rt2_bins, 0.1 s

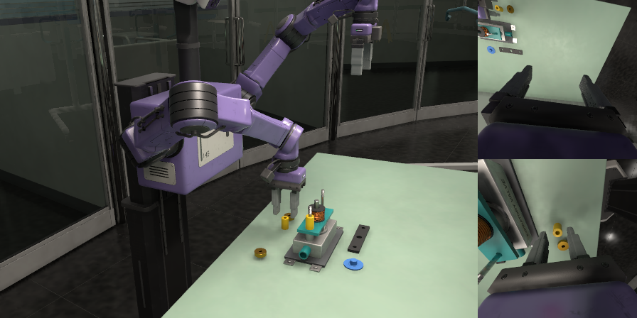R 371 -58 54, 0 0 -100, -100 -4 0, 38. L 475 242 393, 0 0 -100, 0 100 0, 94. Base. Camera 793 -1079 609, -45 82 -35, 88 47 -3

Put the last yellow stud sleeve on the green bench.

0 131 126 146 128 128 128 152 128 128 128 128 128 128 0 128 128 128
